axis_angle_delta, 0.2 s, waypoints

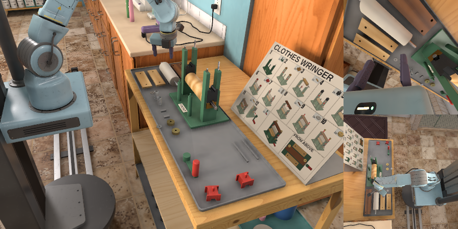R 547 82 153, 12 14 -98, 77 -63 1, 62. Base. Camera 176 -968 644, 28 76 -58, 94 -34 1

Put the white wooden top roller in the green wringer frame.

position: 2.3 2.6 -3.5; rotation: 0.16 0.34 0.93 18.9
base: 0.0 0.0 0.0
